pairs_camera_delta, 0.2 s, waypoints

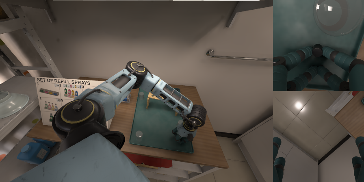R 504 154 199, 0 73 68, -58 -56 60, 112, tips 19 -66 131, 19 66 131, -19 66 131, -19 -66 131. L 244 261 575, 0 73 68, 100 1 -1, 11, tips 18 12 130, 19 -15 131, -19 -7 131, -19 5 131. Base. Head 55 43. Camera 604, 0 -73 -68

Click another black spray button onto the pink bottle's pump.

R: position x=+0 y=+0 z=+0 index index_x=+0 index_y=+0 index_z=+0 middle middle_x=+0 middle_y=+0 middle_z=+0 ring ring_x=+0 ring_y=+0 ring_z=+0 | L: position x=+0 y=-2 z=-2 grip=-11 thumb thumb_x=+0 thumb_y=-9 thumb_z=-4 index index_x=+0 index_y=+16 index_z=-7 middle middle_x=+0 middle_y=+16 middle_z=-8 ring ring_x=+0 ring_y=-17 ring_z=-9 | base forward=+0 left=+0 turn_left=+0.0
